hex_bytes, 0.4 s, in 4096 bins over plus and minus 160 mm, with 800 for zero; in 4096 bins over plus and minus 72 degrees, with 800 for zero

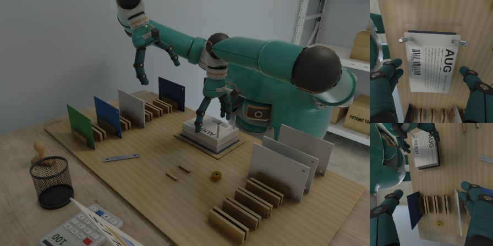R -72 297 893, 39 92 -7, -73 26 -63, 116, tips 0 -67 146, 12 66 146, -12 66 147. L 97 429 807, -1 100 -1, -71 -1 -71, 116, tips 0 67 146, 12 -66 147, -12 -66 147. Base. Camera 512, 1 48 88, 100 -2 0

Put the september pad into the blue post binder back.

80080080080080080014A8008008008008008008008008009D97C34547FD7807FD2048007B77FF800841800800834800800800800
